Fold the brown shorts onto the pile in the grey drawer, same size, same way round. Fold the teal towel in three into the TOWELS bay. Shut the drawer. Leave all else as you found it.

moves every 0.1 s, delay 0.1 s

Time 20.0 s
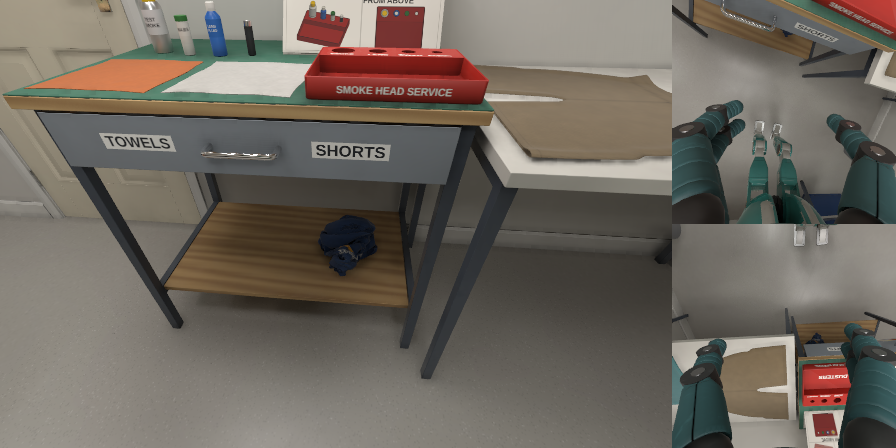C541 R578467309500600500400500509126t500425646i512574647m488574647e621436254 L475499334519596522596477514089t500556646i512451647m488451647e399458282 E506540

L493523509507490491500t500492500i500511500m500511500
L492523509508490491500t500491500i500511500m500511500
L492523508508489490500t500491500i500505500m500505500
L493523508508489490500t500491500i500505500m500505500
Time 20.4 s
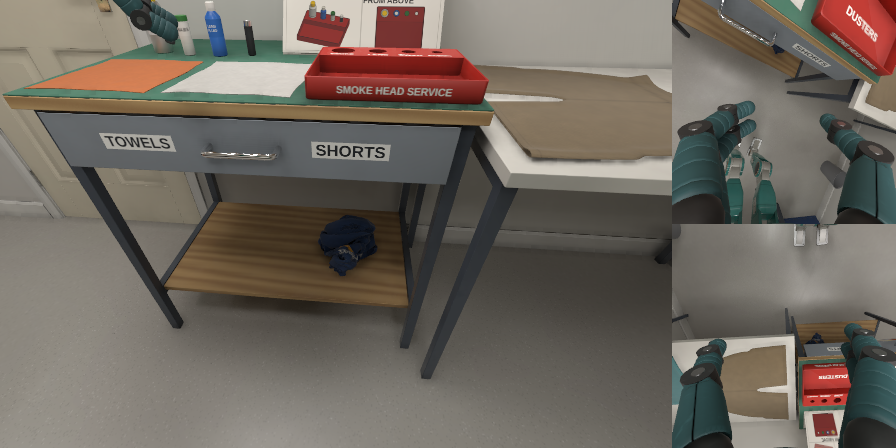C541 R578467309500600500400500509126t500425646i512574647m488574647e621436254 L472509338528589537589462524066t500547646i512463647m488463647e390465276 E506540

L493523509508490490500t500491500
L493523509508490490500t500499499i500503499m500503499
L492523509508489491500t500490498i500510498m500510498
L493523509508489491500t500498500i500501500m500501500
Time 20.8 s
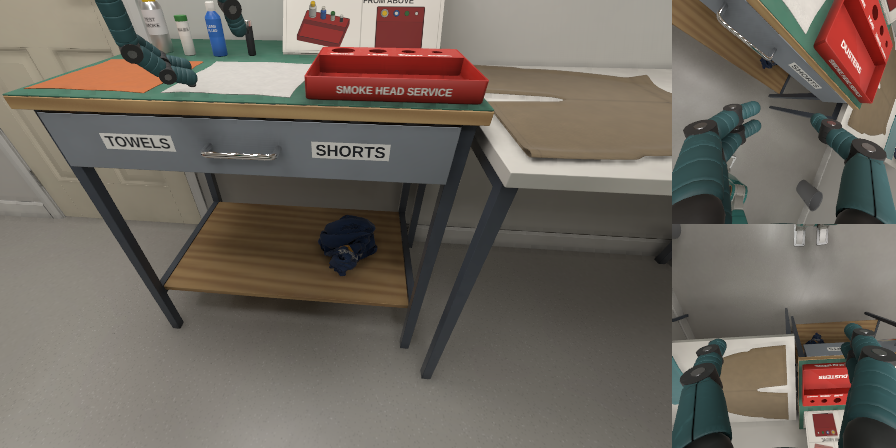C541 R578467309500600500400500509126t500425646i512574647m488574647e621436254 L469518342533580550579447531055t500539646i512467647m488467647e386471272 E506540

L493523509508490490500t500490498i500505499m500505499
L493524509508490490500t500500501i500496501m500496501e494524488
L493523509508489490500
L493523510508489490500
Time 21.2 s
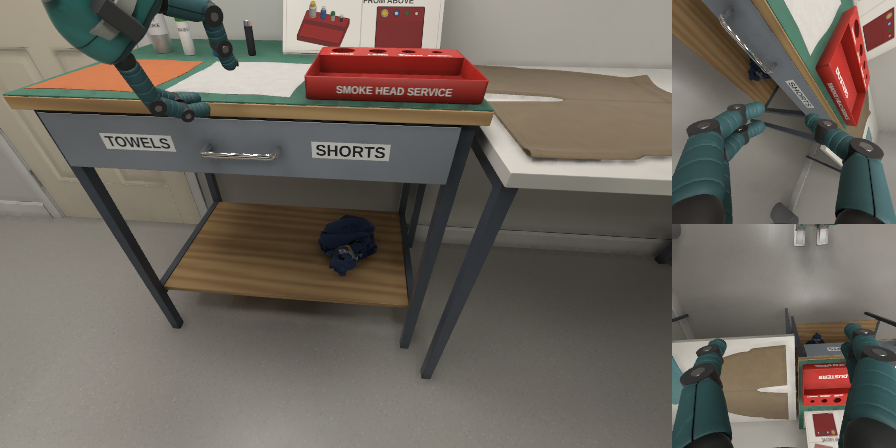C541 R578467309500600500400500509126t500425646i512574647m488574647e621436254 L466528346535568565565433536044t500532645i512471646m488471646e383481267 E506540

L493523510508490491500t500501500
L494519508507491492500
L499515506507493493500e508541484
L499513507506494494500e518565472
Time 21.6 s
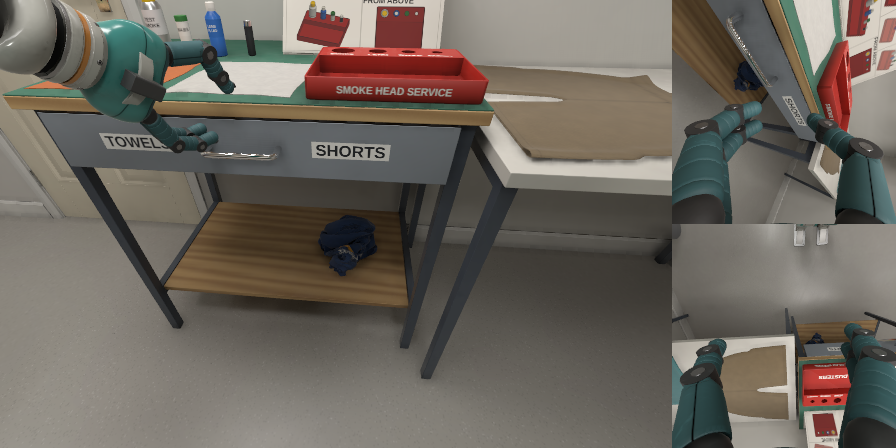C541 R578467309500600500400500509126t500425646i512574647m488574647e621436254 L463538350533555576549421536050t500534646i512468647m488468647e384495261 E506540

L500510508506495494500e536584460
L493511507505493495500e553586453
L490509507505493496500e568575454
L489514505505493496500e578559458
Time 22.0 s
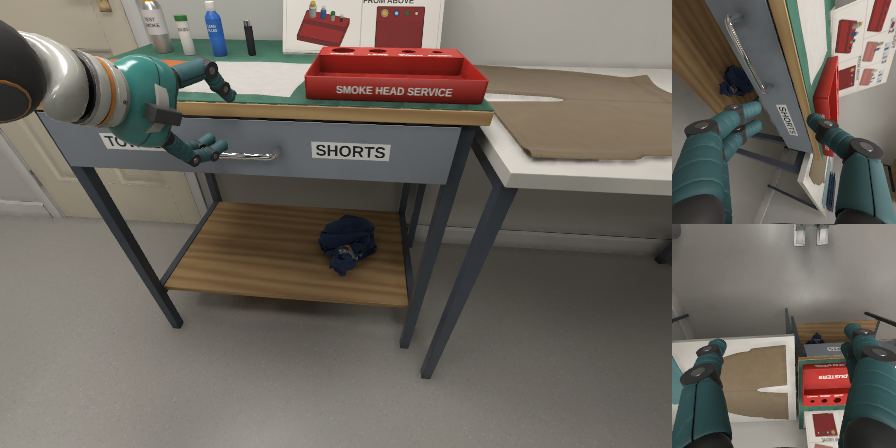C541 R578467309500600500400500509126t500425646i512574647m488574647e621436254 L462543353530546584538414534050t500534646i512468647m488468647e406535241 E506540

L490516506506492495500e587544464
L492520506506491494500e579527472
L494522507506490493500e556513482
L494521509508490492500e538505489
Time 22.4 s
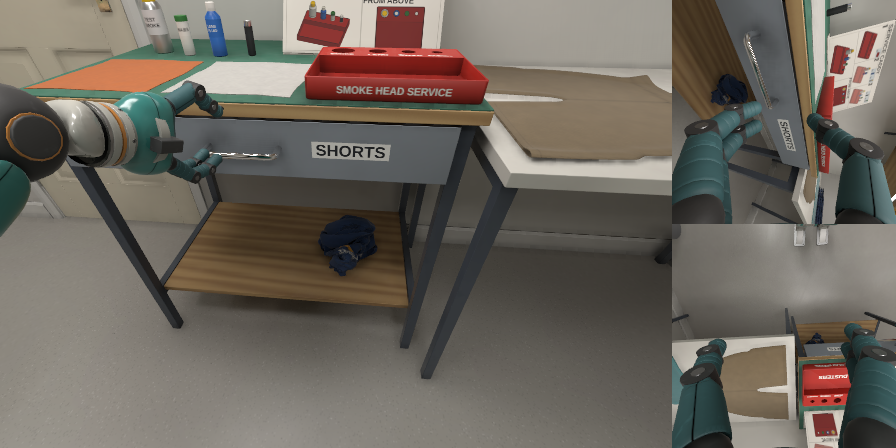C541 R578467309500600500400500509126t500425646i512574647m488574647e621436254 L459550355525538589528409531050t500534646i512468647m488468647e432547231 E506540

L493523509508490491500e532503493
L493523510508489490500e528501497
L495521510508490491500e521499501
L496516507506492493500
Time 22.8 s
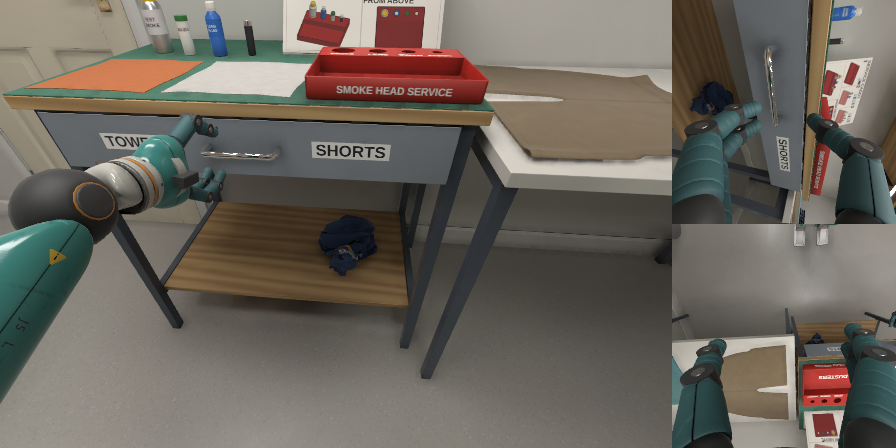C541 R578467309500600500400500509126t500425646i512574647m488574647e621436254 L456561360514523596509403522050t500534646i512468647m488468647e448548228 E506540

L497511505504494495500
L498505502
hold
hold
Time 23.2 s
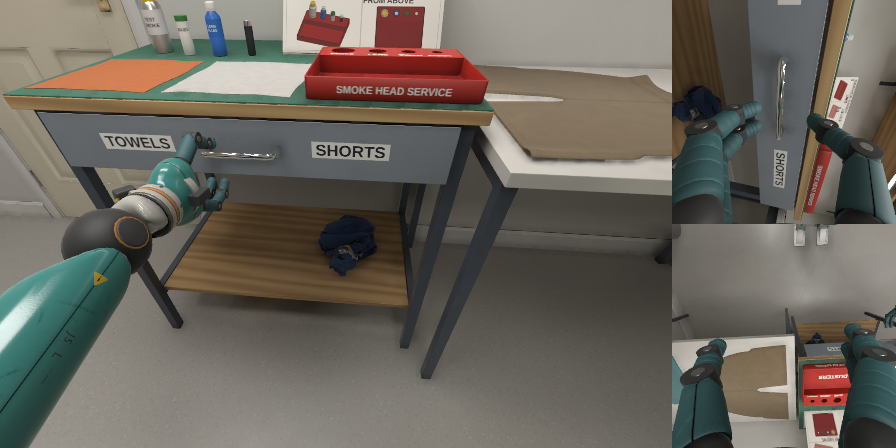C541 R578467309500600500400500509126t500425646i512574647m488574647e621436254 L455564362509517598502401517050t500534646i512468647m488468647e449548229 E506540

L500500500
L500501502
L501501506
L501502510
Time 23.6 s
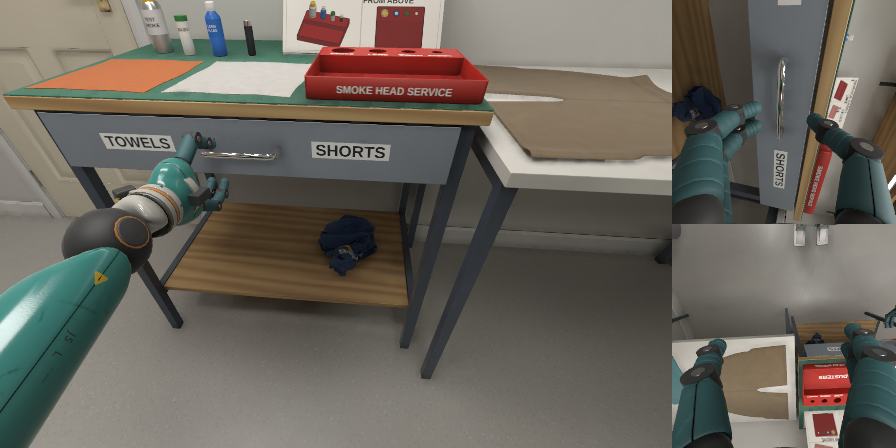C541 R578467309500600500400500509126t500425646i512574647m488574647e621436254 L455565363509517598502402517050t500534646i512468647m488468647e449547230 E506540

L502504516e504495516
L502504519
L503504520
L502505520500499500500
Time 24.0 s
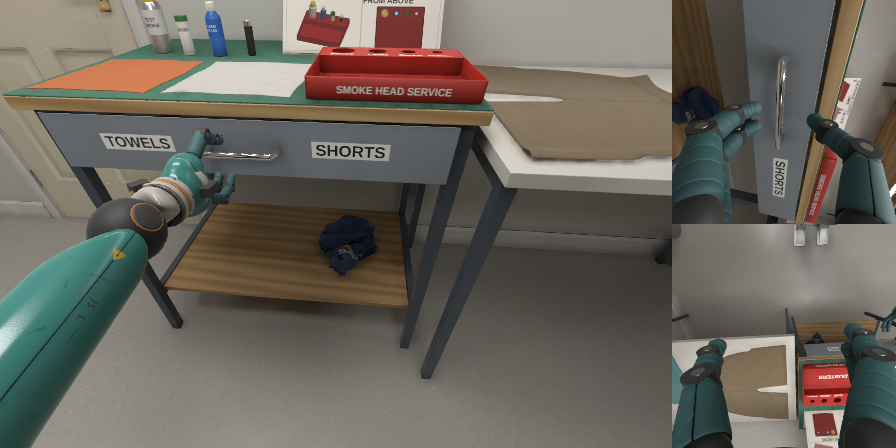C541 R578467309500600500400500509126t500425646i512574647m488574647e621436254 L456567370509517598502402517050t500534646i512468647m488468647e449545239 E506540

L503505521
L503504518
L502503514
L501502509
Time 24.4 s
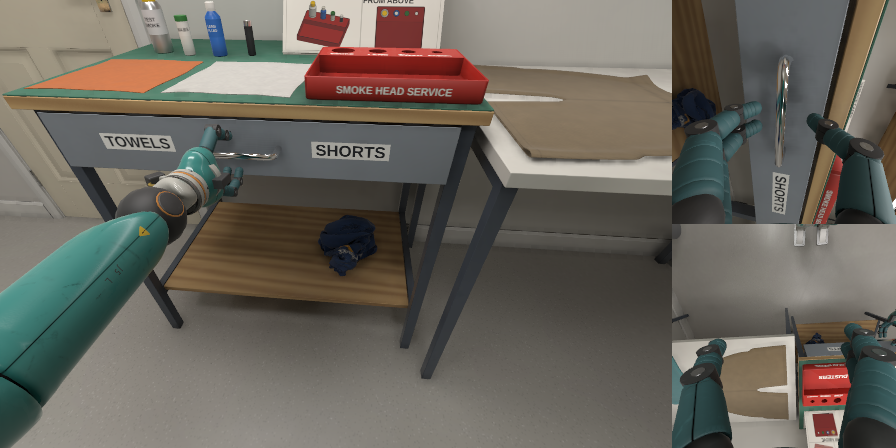C541 R578467309500600500400500509126t500425646i512574647m488574647e621436254 L457568378508517598502401517050t500534646i512468647m488468647e447542247 E506540

L500501504
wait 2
Lt500497500i500503500m500503500
Lt500495500i500505500m500505500
Lt500495500i500505500m500505500
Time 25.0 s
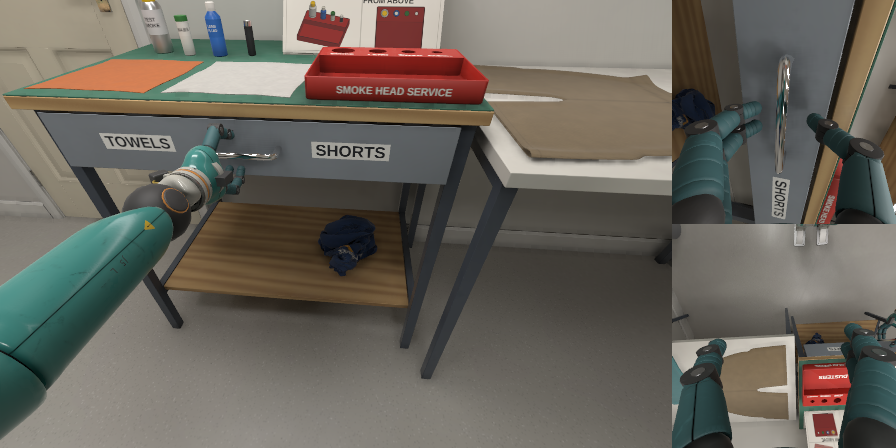C541 R578467309500600500400500509126t500425646i512574647m488574647e621436254 L457568379508517598502401517047t500533646i512469647m488469647e447541249 E506540

Lt500495500i500505500m500505500
Lt500495500i500505500m500505500
Lt500495500i500505500m500505500
Lt500495500i500505500m500505500
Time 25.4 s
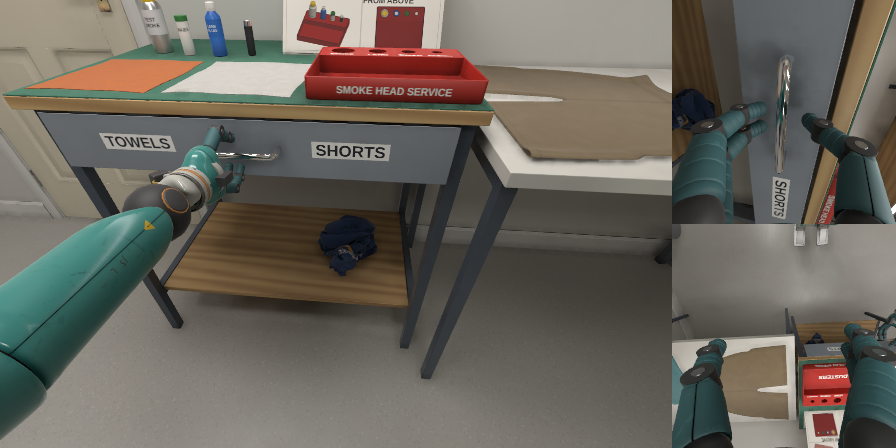C541 R578467309500600500400500509126t500425646i512574647m488574647e621436254 L457568379508517598502402517037t500528646i512474647m488474647e447541249 E506540

Lt500495500i500505500m500505500
Lt500495500i500505500m500505500
Lt500495500i500505500m500505500
Lt500495500i500505500m500505500
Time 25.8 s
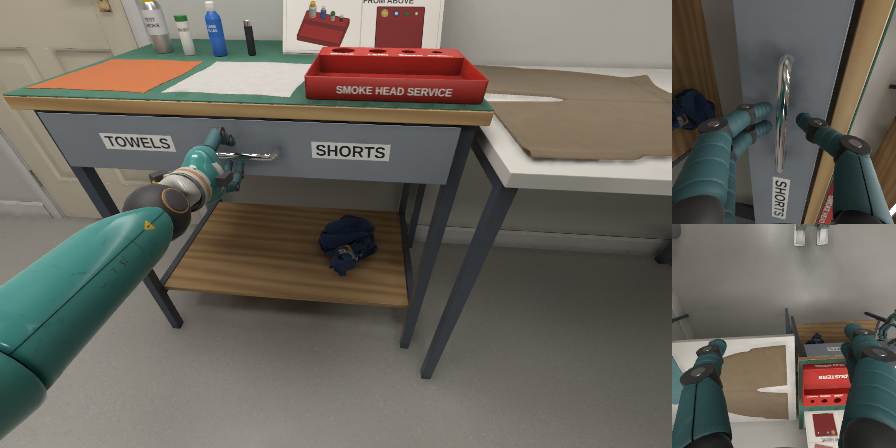C541 R578467309500600500400500509126t500425646i512574647m488574647e621436254 L457569379508517598502402517025t500522646i512480647m488480647e447541249 E506540

Lt500495500i500505500m500505500
Lt500495500i500506500m500506500
Lt500495500i500506500m500506500
Lt500495500i500506500m500506500
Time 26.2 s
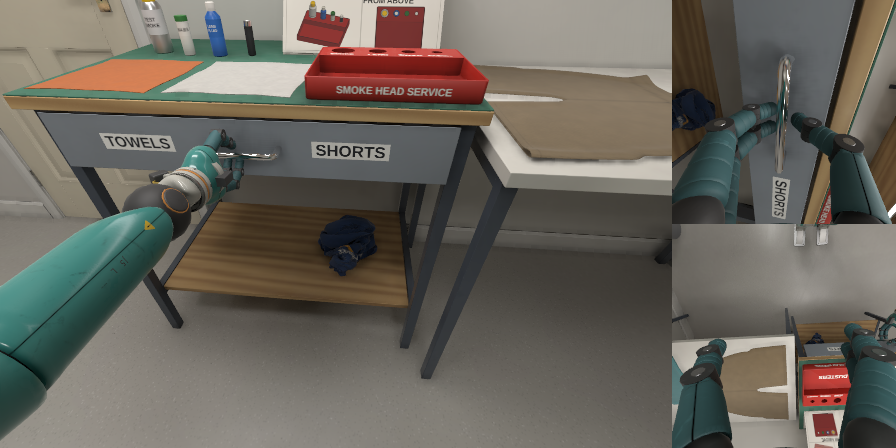C541 R578467309500600500400500509126t500425646i512574647m488574647e621436254 L457569379508517598502402517012t500515646i512486647m488486647e447541249 E506540

Lt500495500i500500499m500500499
L500499501t500495500
Lt500493497i500509497m500509497
Lt500485492i500518493m500518493
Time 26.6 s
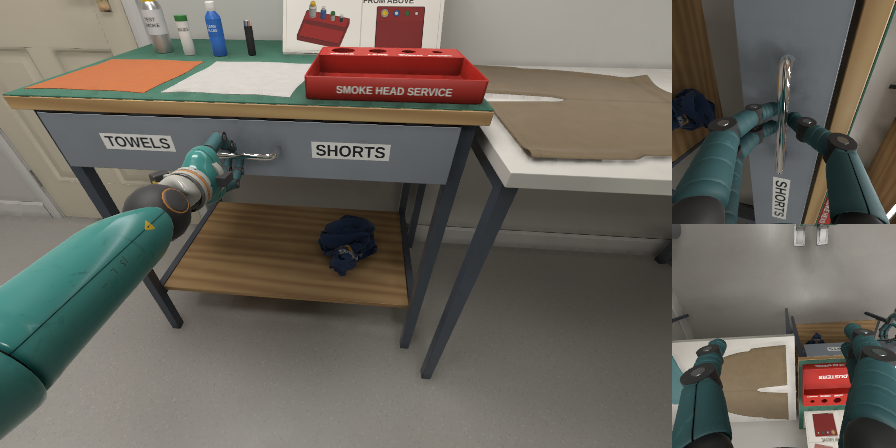C541 R578467309500600500400500509126t500425646i512574647m488574647e621436254 L457569379508517598502401517007t500510646i512486647m488486647e447541249 E506540

Lt500478486i500524489m500524489
Lt500477486
Li500521490m500521490
Lt500481489
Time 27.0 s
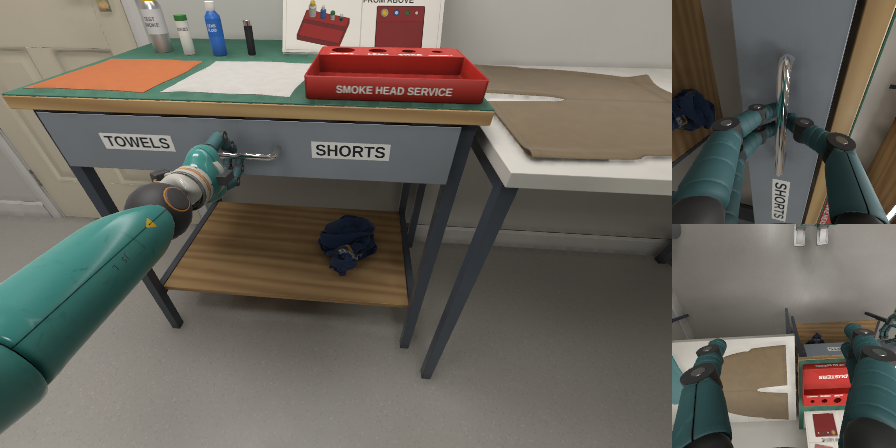C541 R578467309500600500400500509126t500425646i512574647m488574647e621436254 L457568380508517598502401517000t500506643i512492646m488492646e446540250 E506540

hold
hold
L499500493
L499500489
L499500484
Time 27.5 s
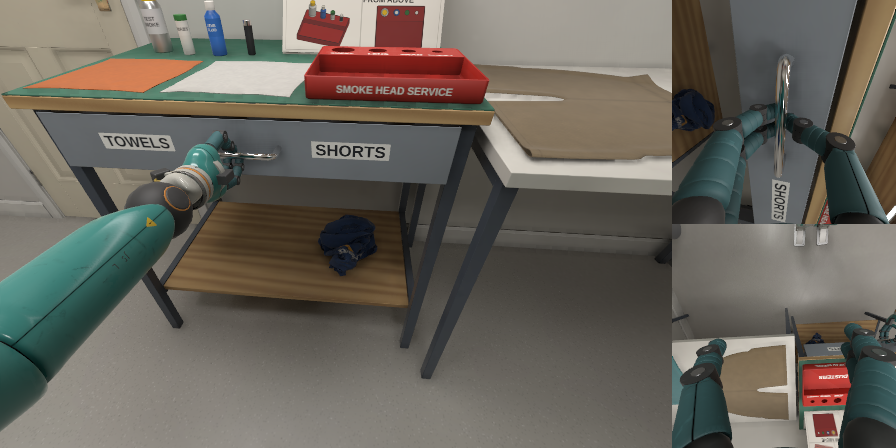C541 R578467309500600500400500509126t500425646i512574647m488574647e621436254 L457568380508517598502401517000t500506643i512492646m488492646e446540249 E506540

L498500478
L497500474
L497500473
L497500473
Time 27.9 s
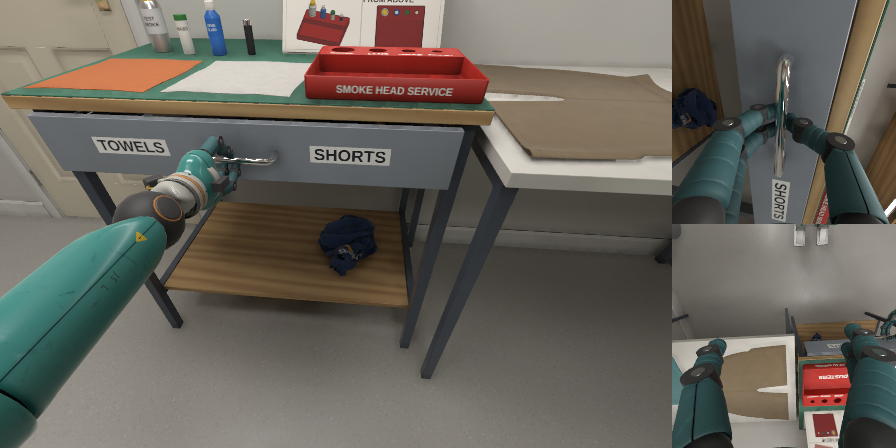C541 R578467309500600500400500509126t500425646i512574647m488574647e621436254 L456569373508517598502401517000t500506643i512492646m488492646e448544242 E506540

L497500473
L497500473
L497499473
L497499472
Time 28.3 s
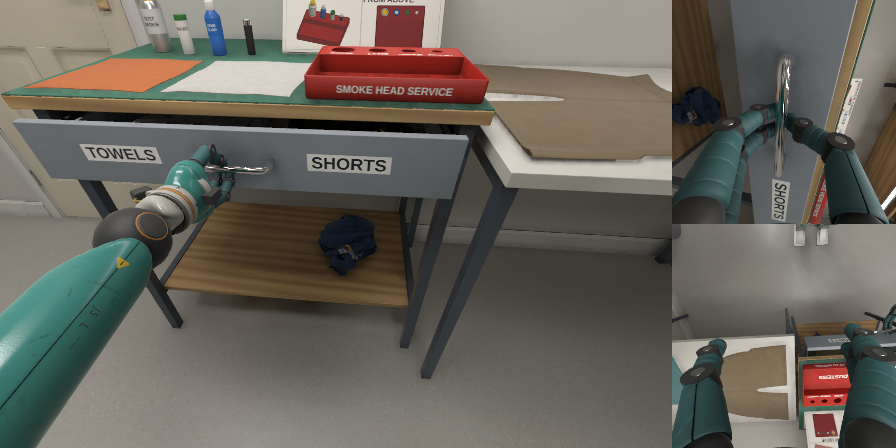C541 R578467309500600500400500509126t500425646i512574647m488574647e621436254 L456569366508517598502401517000t500506643i512492646m488492646e449546233 E506540

L497499473
L497499473
L497499473
L497499473
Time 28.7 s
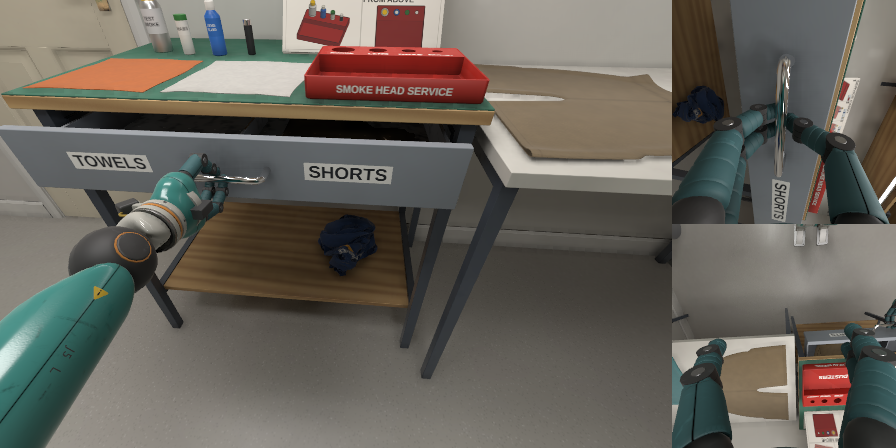C541 R578467309500600500400500509126t500425646i512574647m488574647e621436254 L455569358508517598502401517000t500506643i512492646m488492646e450548225 E506540

L497499473
L497499472
L497499472
L497499473
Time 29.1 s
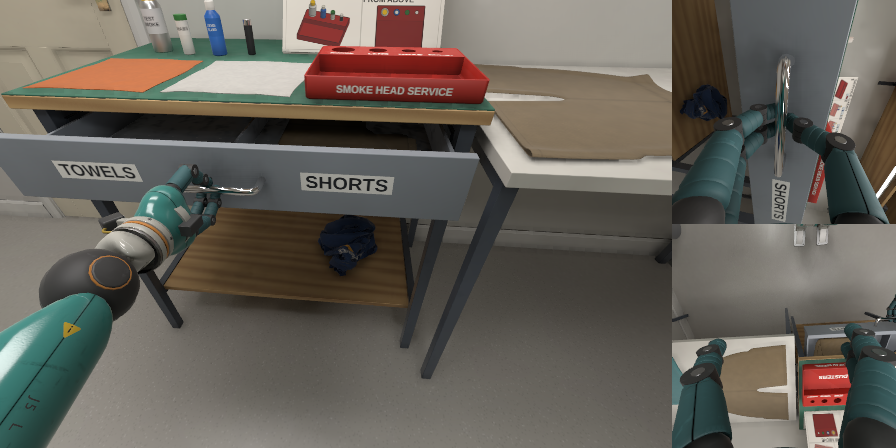C541 R578467309500600500400500509126t500425646i512574647m488574647e621436254 L454569351508517598501401517000t500506643i512492646m488492646e450549219 E506540

L497499473
L497499473
L497499473
L497499473e493500474
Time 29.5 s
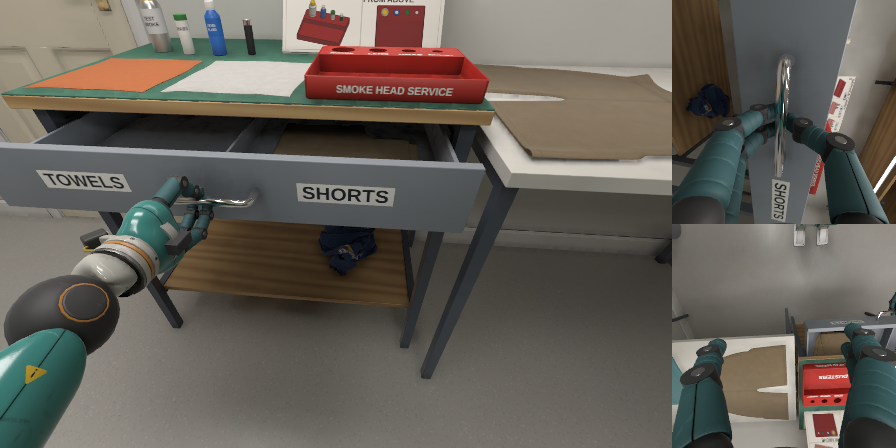C541 R578467309500600500400500509126t500425646i512574647m488574647e621436254 L454569342508517598501401517000t500506643i512492646m488492646e450549209 E506540

L498499473
L498498472
L498498472500501500500
L498498473
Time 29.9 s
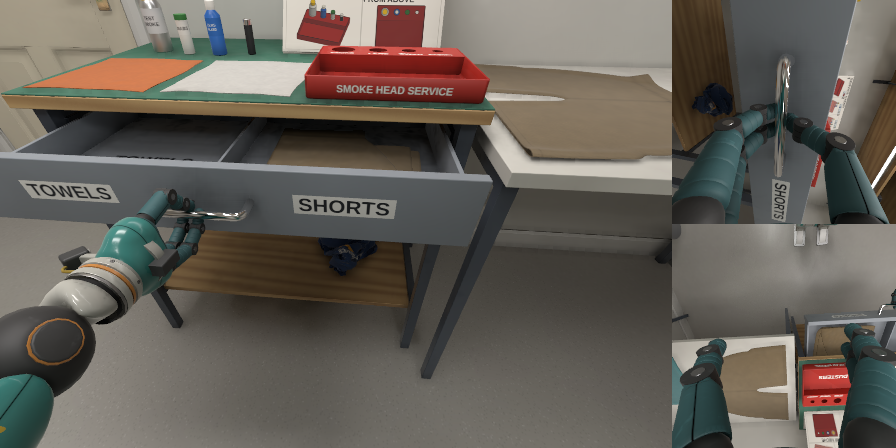C541 R578467309500600500400500509126t500425646i512574647m488574647e621436254 L453569334508517598502401517000t500506643i512492646m488492646e448549201 E506540

L498498473
L498498475
L498498478
L499498482
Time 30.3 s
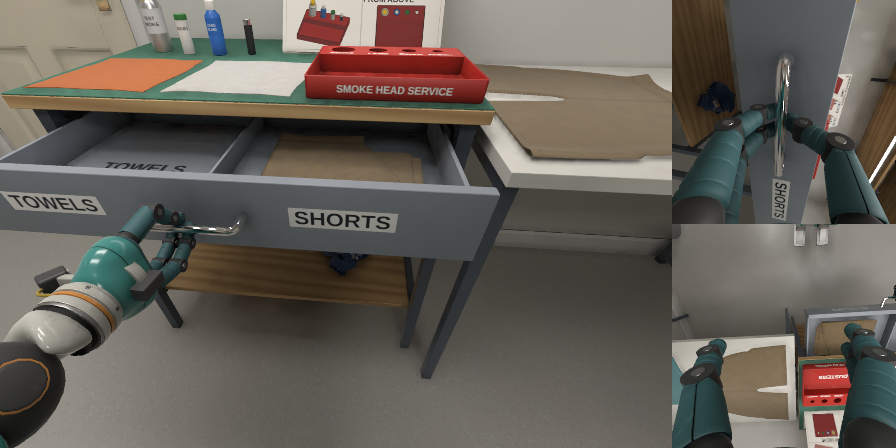C541 R578467309500600500400500509126t500425646i512574647m488574647e621436254 L452569328509517598502401517000t500506643i512492646m488492646e446548196 E506540

hold
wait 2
L500498491
L499498489
L499498486
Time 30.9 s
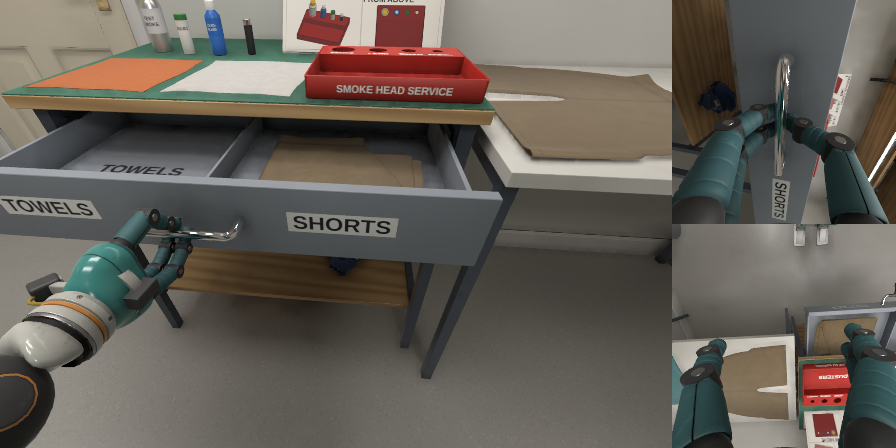C541 R578467309500600500400500509126t500425646i512574647m488574647e621436254 L452569326509517598502401517000t500506643i512492646m488492646e446548193 E506540

L499498485
L499498485
L499498486
L499498486
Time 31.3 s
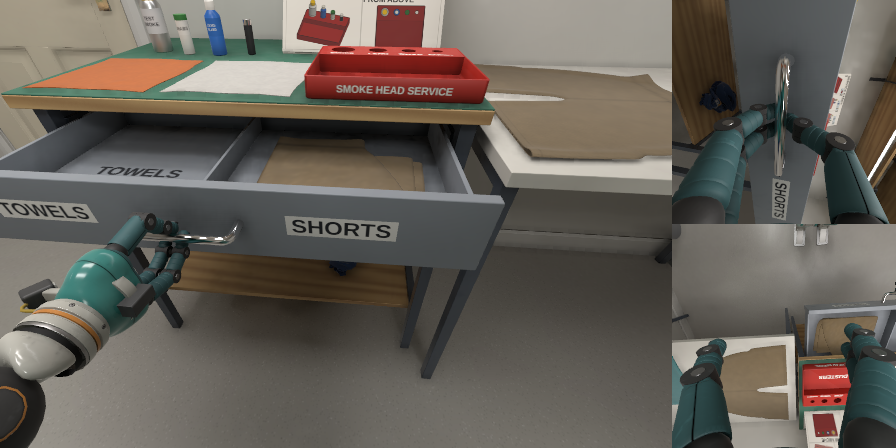C541 R578467309500600500400500509126t500425646i512574647m488574647e621436254 L452569323509517598502401517000t500506643i512492646m488492646e445547190 E506540

L499498486
L499498485
L499498485
L499498485
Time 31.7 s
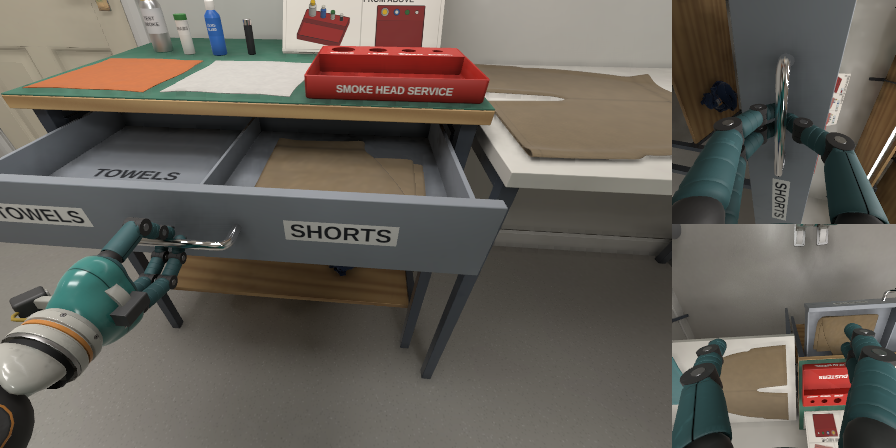C541 R578467309500600500400500509126t500425646i512574647m488574647e621436254 L452569321509517598502401517000t500506643i512492646m488492646e445547188 E506540

L499498486
L499498486
L500498485
L500498485
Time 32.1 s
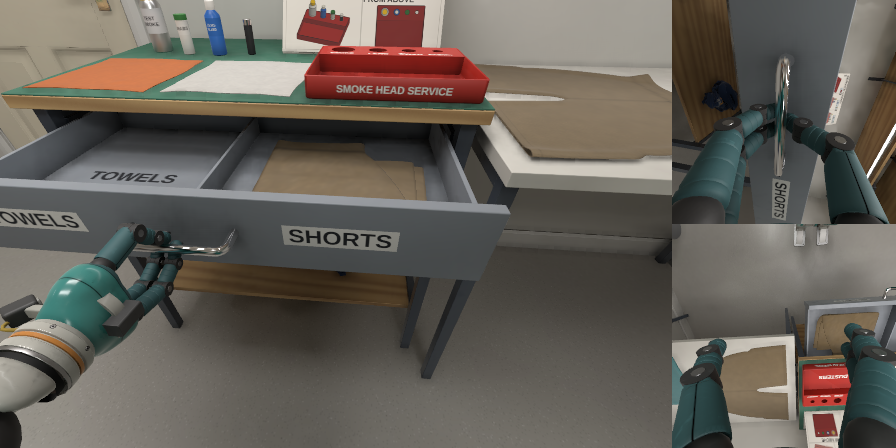C541 R578467309500600500400500509126t500425646i512574647m488574647e621436254 L451569318508517598502401517000t500506643i512492646m488492646e444546185 E506540

L500498485
L500498486
L500498486
L500498485
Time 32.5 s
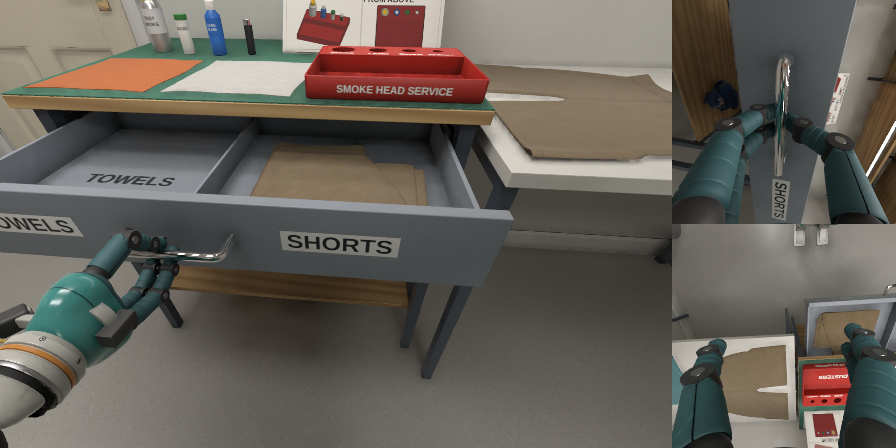C541 R578467309501600500400500509126t500425646i512574647m488574647e621436254 L451569316508517598501401517000t500506643i512492646m488492646e444545184 E506540

L500498485
L500498485
L500498486
L500498486
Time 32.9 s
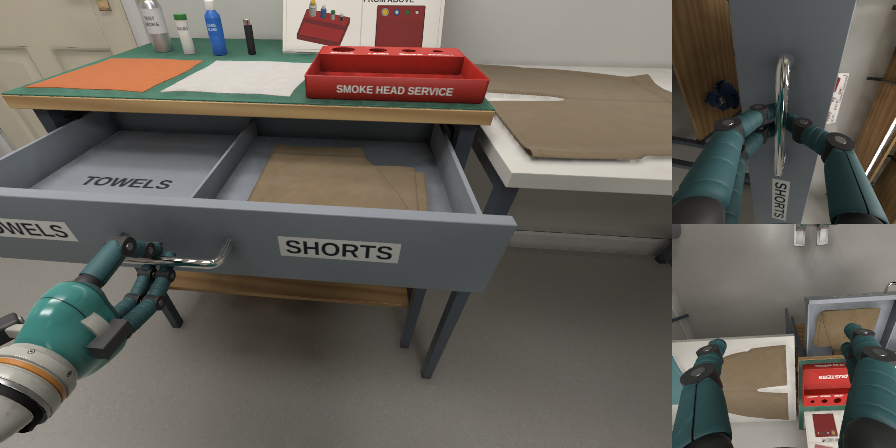C541 R578467309501600500400500509126t500425646i512574647m488574647e621436254 L451569314508517598502401517000t500506643i512492646m488492646e443545181 E506540

L500497485
L500497485
L500498485
L500498486
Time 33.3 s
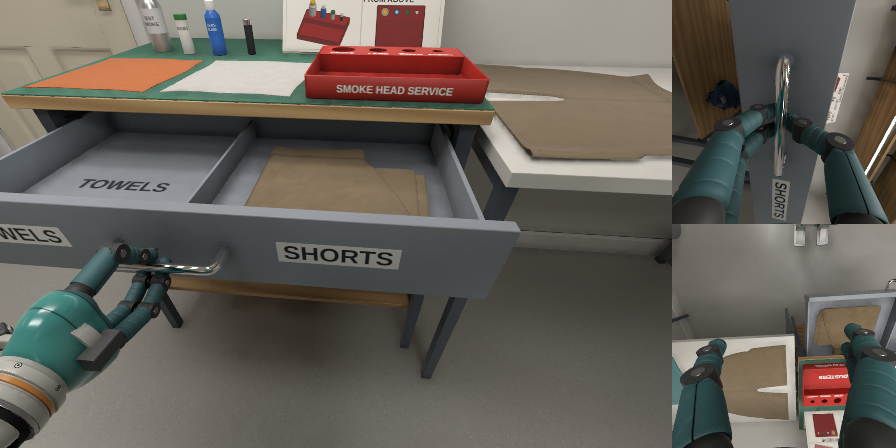C541 R578467309501600500400500509126t500425646i512574647m488574647e621436254 L451569311508517598502401517000t500506643i512492646m488492646e442543178 E506540

L500497486
L500497485
L500497485
L500497486
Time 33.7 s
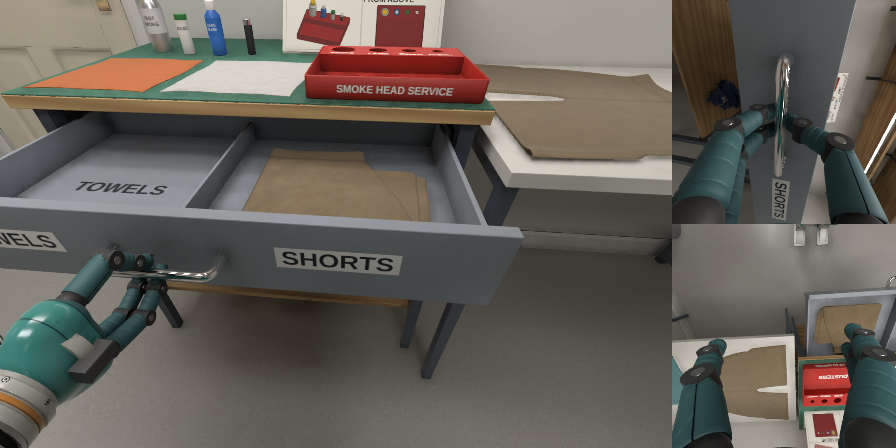C541 R578467309501600500400500509126t500425646i512574647m488574647e621436254 L450569308508517598502401517000t500506643i512492646m488492646e442543176 E506540

L500497486
L500497486
L500497485
L500497485
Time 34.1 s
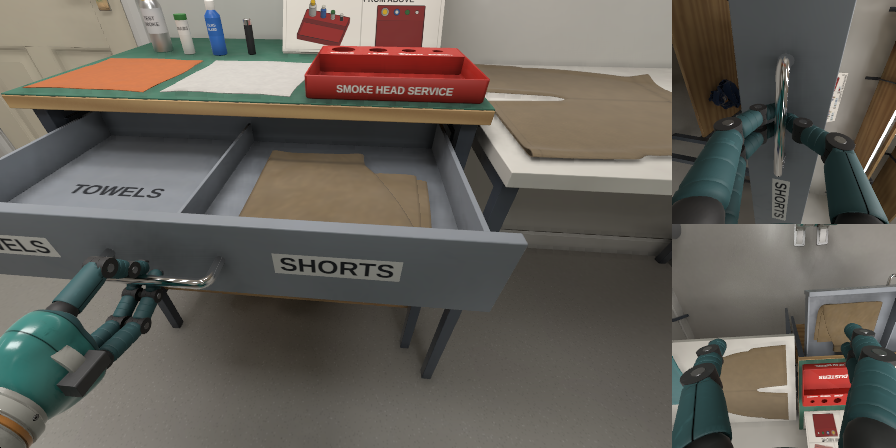C541 R578467309501600500400500509126t500425646i512574647m488574647e621436254 L450569306508517598502401517000t500506643i512492646m488492646e441542174 E506540

L500497485
L500497486
L500497486
L500497486
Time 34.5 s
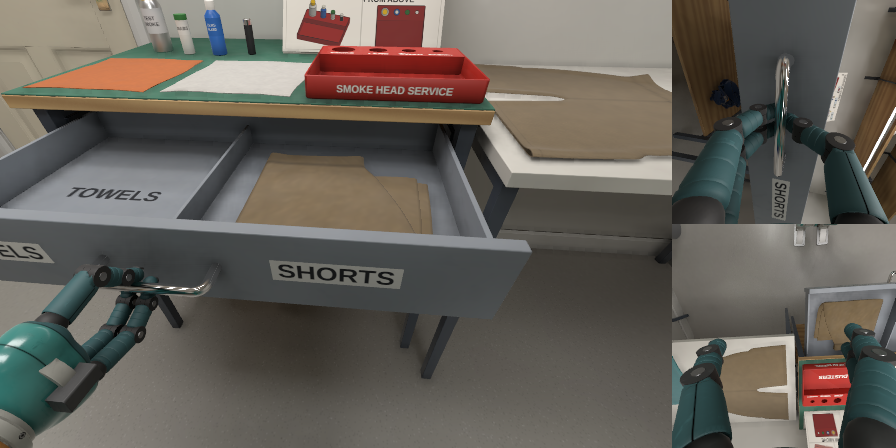C541 R578467309501600500400500509126t500425646i512574647m488574647e621436254 L450569303508517598501401517000t500505643i512492646m488492646e440541172 E506540

L500497485
L500497485
L500497485
L500497486
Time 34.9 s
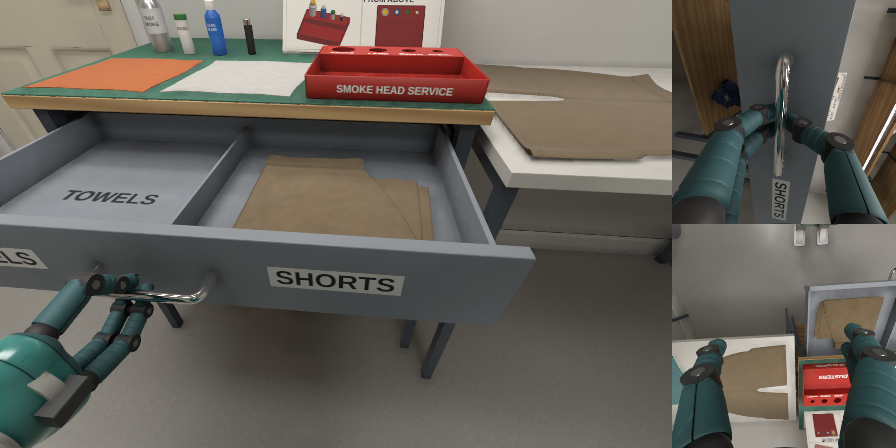C541 R578467309501600500400500509126t500425646i512574647m488574647e621436254 L450569301508517598502401517000t500505643i512492646m488492646e439540170 E506540

L500497486
L500497485
L500497485
L501497486
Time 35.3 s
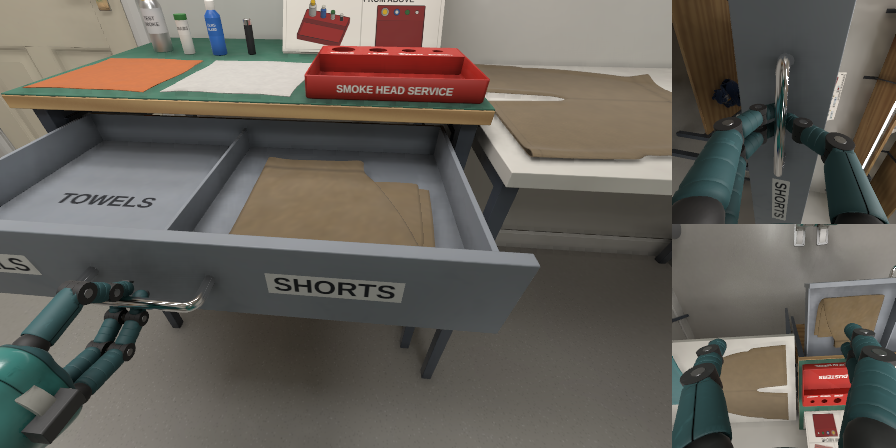C541 R578467309501600500400500509126t500425646i512574647m488574647e621436254 L450569299508517598502401517000t500505643i512492646m488492646e438538168 E506540

L501497486
L500497485
L500497485
L501497485
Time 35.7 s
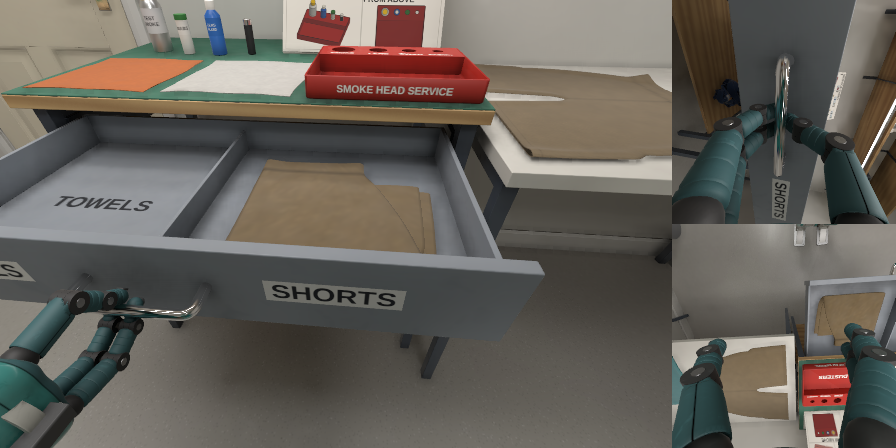C541 R578467309501600500400500509126t500425646i512574647m488574647e621436254 L449569296508517598502401517000t500505643i512492646m488492646e437537166 E506540

L501497486
L501497486
L501497485
L501497485
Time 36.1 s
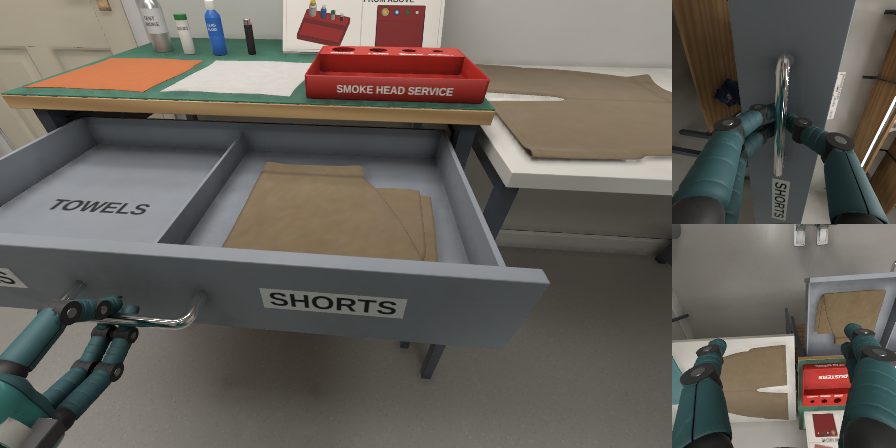C541 R578467309501600500400501509126t500425646i512574647m488574647e621436254 L449569293508517598502401517000t500505643i512492646m488492646e436535164 E506540

L501497486
L501497486
L501497485
L501497485
